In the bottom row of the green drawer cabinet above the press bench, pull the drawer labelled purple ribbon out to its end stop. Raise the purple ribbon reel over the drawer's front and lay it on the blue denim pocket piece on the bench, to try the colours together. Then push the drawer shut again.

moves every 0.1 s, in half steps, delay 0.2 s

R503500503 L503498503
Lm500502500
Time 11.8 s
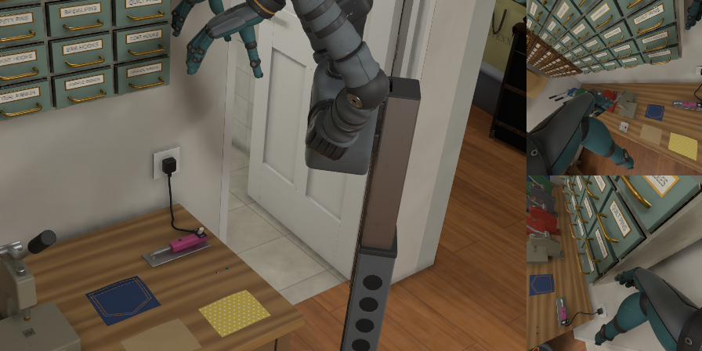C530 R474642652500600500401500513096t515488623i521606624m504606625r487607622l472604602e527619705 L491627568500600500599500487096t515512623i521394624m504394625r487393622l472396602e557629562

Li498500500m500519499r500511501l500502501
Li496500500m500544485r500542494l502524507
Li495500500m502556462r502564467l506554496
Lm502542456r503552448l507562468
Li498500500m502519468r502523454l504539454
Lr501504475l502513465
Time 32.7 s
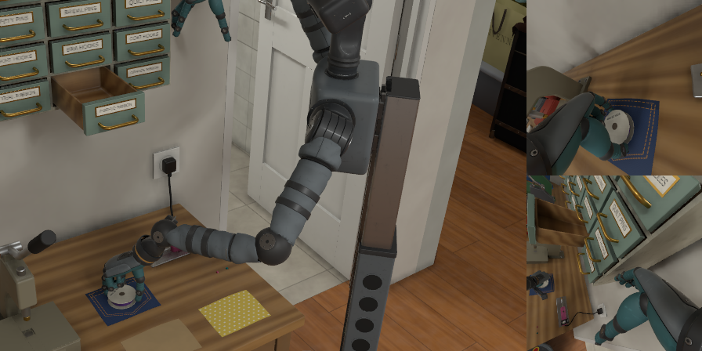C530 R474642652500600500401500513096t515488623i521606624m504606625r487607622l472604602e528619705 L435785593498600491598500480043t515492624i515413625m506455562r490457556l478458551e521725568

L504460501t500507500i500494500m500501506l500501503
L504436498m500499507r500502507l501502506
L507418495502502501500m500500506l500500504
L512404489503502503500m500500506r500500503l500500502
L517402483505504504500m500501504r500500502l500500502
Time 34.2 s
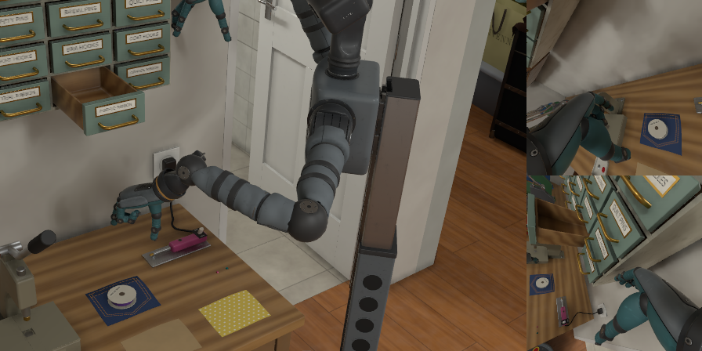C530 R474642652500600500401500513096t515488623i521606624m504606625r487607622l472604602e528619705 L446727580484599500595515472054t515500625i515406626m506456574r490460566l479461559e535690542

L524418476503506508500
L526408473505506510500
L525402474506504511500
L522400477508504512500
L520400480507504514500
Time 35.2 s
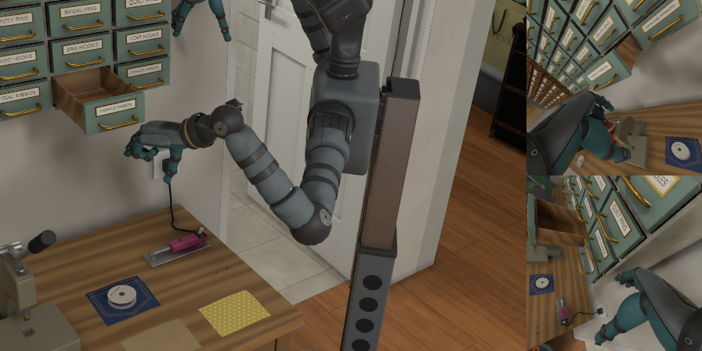C530 R474642652500600500401500513096t515488623i521606624m504606625r487607622l472604602e528619705 L455678569463592514586540467054t515500625i515406626m506456574r490460566l479461560e536692543

L482464532
L481490534502500504500
L491500519
L500500506
hold
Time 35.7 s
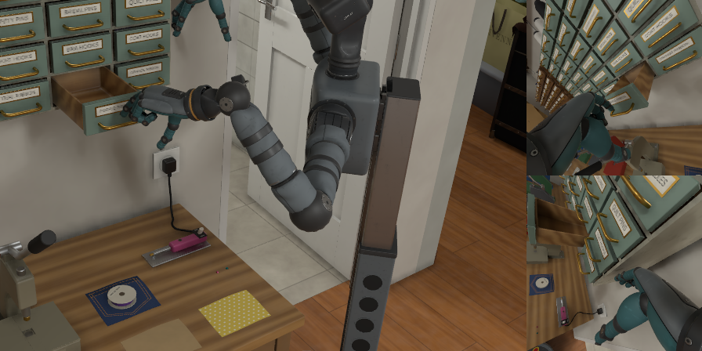C530 R474642652500600500401500513096t515488623i521606624m504606625r487607622l472604602e528619705 L452663574451585519579553470054t515500625i515406626m506456574r490460566l479461560e536684542

hold
hold
hold
hold
L505500504
hold
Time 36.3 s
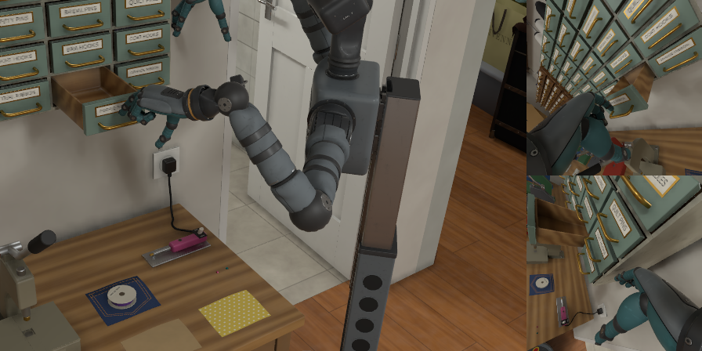C530 R474642652500600500401500513096t515488623i521606624m504606625r487607622l472604602e528619705 L451663574450585519579553470054t515500625i515406626m506456574r490460566l479461560e536684542

L503498503
hold
hold
L496500510
L489500522
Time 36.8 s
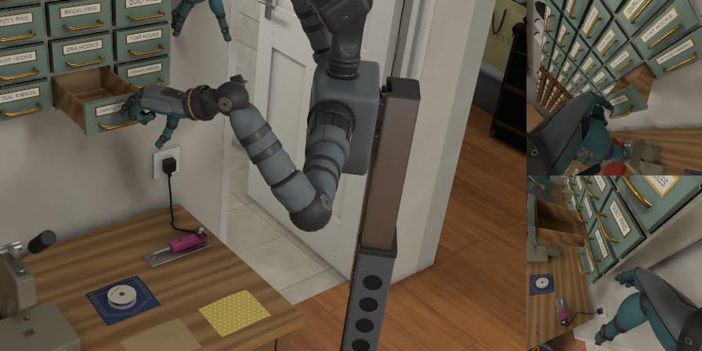C530 R474642652500600500401500513096t515488623i521606624m504606625r487607622l472604602e528619705 L451663575450585519579553470054t515500625i515406626m506456574r490460566l479461560e536684542

L480500533
L473500540
L465500552502498504500
L458500564
L454502569500500506500
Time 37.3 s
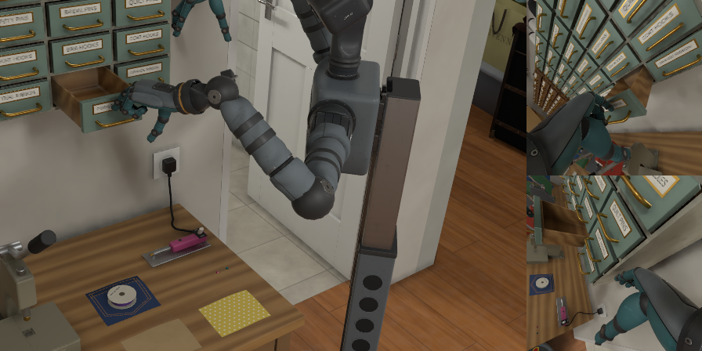C530 R474642652500600500401500513096t515488623i521606624m504606625r487607622l472604602e528619705 L446663580450585519579553470053t515500625i515408626m506456574r490460566l479461560e536677541

L453502570502500507500i500497499e476428522
L455500567503500505500
L462500559503502505500i500496499
L474500546i501496500
L481498534502500504500
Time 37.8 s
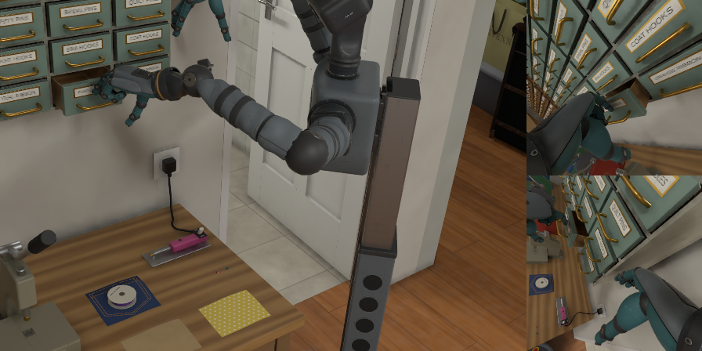C530 R474642652500600500401500514096t515488623i521606624m504606625r487607622l472604602e527619705 L432664599447582520577557471053t515500625i515408625m506456574r490460566l479461560e531656546

L489496522i501496500
L495498515
L499498510
L498498509
L498498509
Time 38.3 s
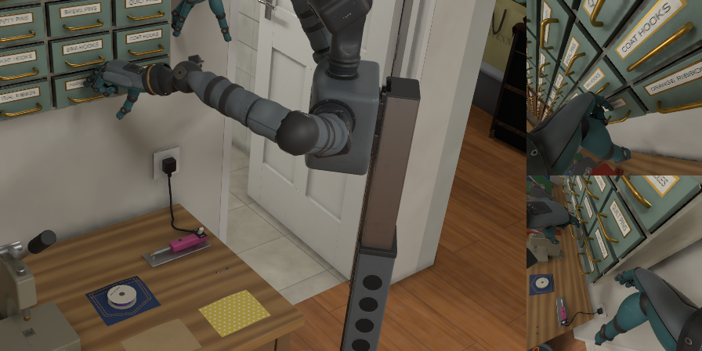C530 R474642652500600500401500513096t515488623i521606624m504606625r487607622l472604602e528619705 L427664606445581521576559472054t515500625i515406626m506456574r490460566l479461560e526649551

L496500510i501496499
hold
Li502494499
Li502493499
Li502492499
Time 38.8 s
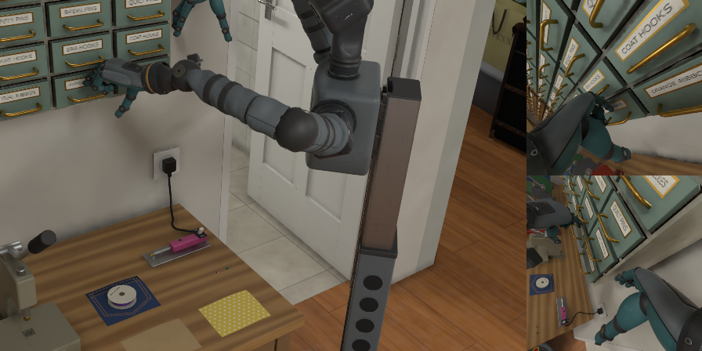C530 R474642652500600500401500513096t515488623i521606624m504606625r487607622l472604602e527619705 L426664607445581521576559472053t515500625i514409625m506456574r490460566l479461560e525647552

L502502507i502491499
L508500499
L516498487i502490499
L530490468
L544486449497500497500i500498500
L552482437i499504501
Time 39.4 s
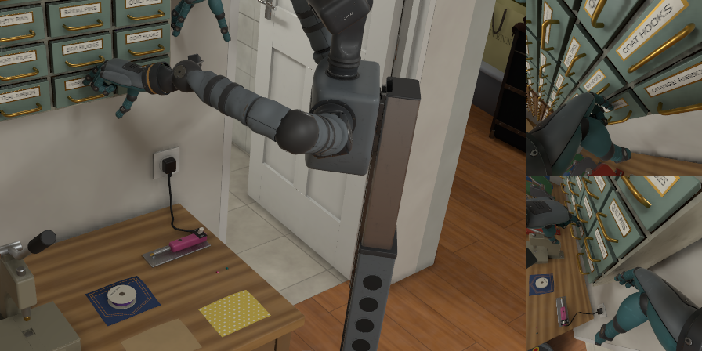C530 R473642652500600500401500514096t515488623i521606624m504606625r487607622l472604602e527619705 L427663606445581521576559472056t515500625i516403625m506456574r490460566l479461560e526649551

R506498500 L553484435i499506501
L543488450500502497500
L529492467
L516496485
L508498497
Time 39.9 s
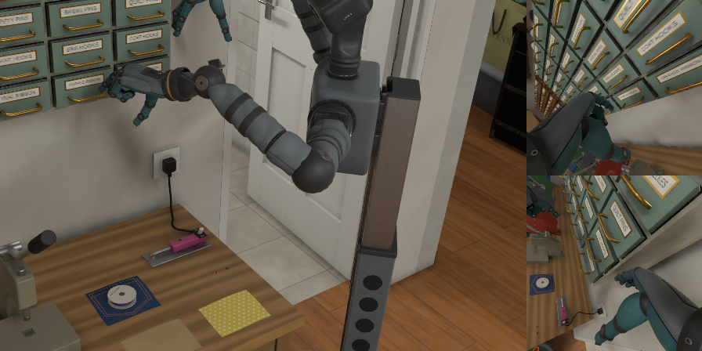C530 R474642652500600500401500513096t515488623i521606624m504606625r487607622l472604602e528619705 L439659590446581521576558471055t515500624i515405626m506456574r490460566l479461560e535664543

R504500501 L504498501498498499500
hold
hold
hold
hold
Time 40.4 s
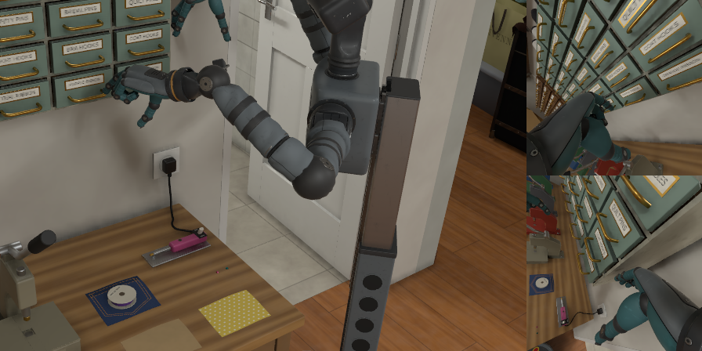C530 R474642652500600500401500513096t515488623i521606624m504606625r487607622l472604602e528619705 L441659588446582520577557471054t515500624i515406626m506456574r490460566l479461560e535667542

hold
hold
hold
hold
hold
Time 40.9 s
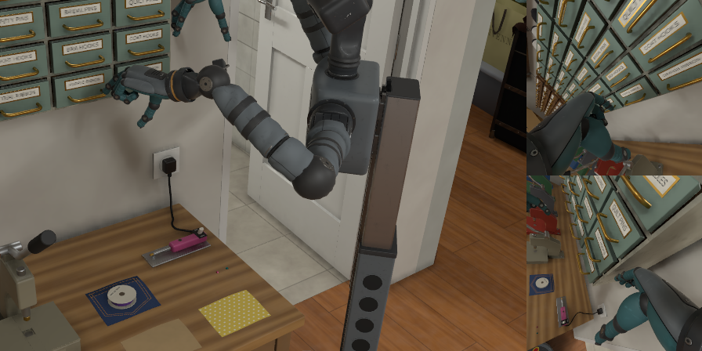C530 R474642652500600500401500513096t515488623i521606624m504606625r487607622l472604602e528619705 L441659588447582520577557471054t515500624i515406626m506456574r490460566l479461560e535666542

hold
hold
hold
hold
hold
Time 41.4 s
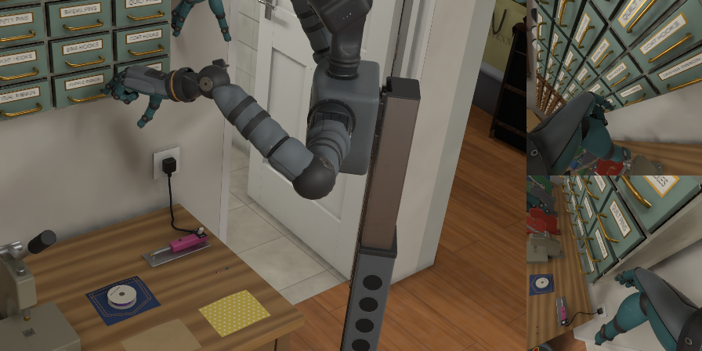C530 R474642652500600500401500513096t515488623i521606624m504606625r487607622l472604602e528619705 L441659588447582520577557471054t515500624i515406626m506456574r490460566l479461560e535666542

done
